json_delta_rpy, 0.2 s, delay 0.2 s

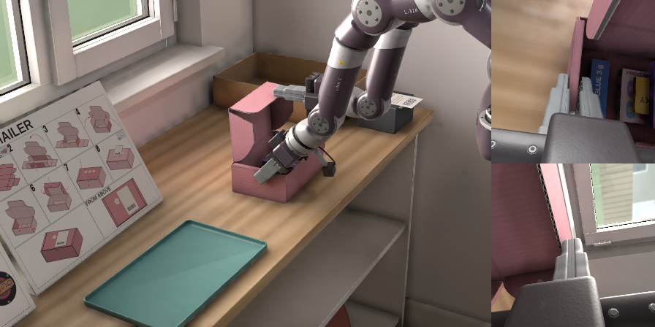R 620 -27 207, 100 0 -3, 3 1 100, 0. L 597 111 59, 67 -3 -74, -4 -100 0, 13. Base. Camera -131 1570 877, 42 -80 -44, -89 -46 -2

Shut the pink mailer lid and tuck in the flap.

{"right": {"position": {"x": 21.4, "y": -0.7, "z": -11.7}}, "left": {"grip": 0.00}}
